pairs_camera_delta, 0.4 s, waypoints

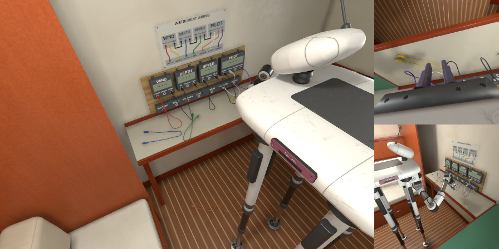R 410 -176 1242, -6 46 89, -90 36 -24, 25. Base. Camera 1705, -11 -72 -68

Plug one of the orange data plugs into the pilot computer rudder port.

position x=+2 y=+5 z=-4 rotation rx=-0.4 ry=-0.1 rz=+0.0 | base forward=+0 left=+0 turn_left=+0.0
